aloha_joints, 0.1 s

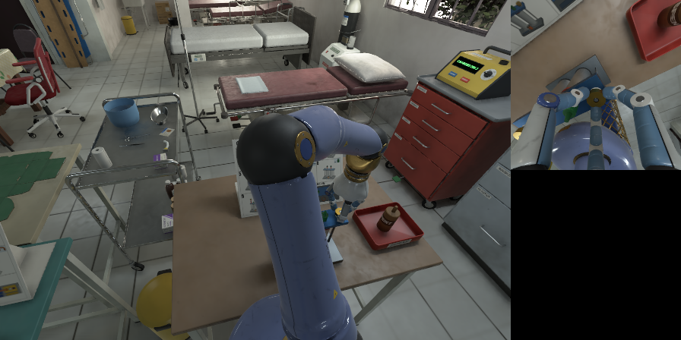R joints -29 32 -79 117 36 62 84, 375 -207 195, 0 0 -100, -87 -48 0, 24, tips 0 -20 146, 18 10 146, -18 11 146. Torso joints 581. Base. Camera 21 132 760, 71 -16 -69, -23 -97 0
[-0.504, 0.551, -1.370, 2.037, 0.622, 1.080, 1.474, 0.17, 0.000, -0.020, 0.146, 0.018, 0.010, 0.146, -0.018, 0.011, 0.146, 0.581, 0.000, 0.000, 0.000]

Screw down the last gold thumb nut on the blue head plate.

[-0.512, 0.570, -1.388, 2.039, 0.643, 1.090, 1.552, 0.16, 0.000, -0.021, 0.146, 0.019, 0.010, 0.146, -0.019, 0.011, 0.146, 0.581, 0.000, 0.000, 0.000]
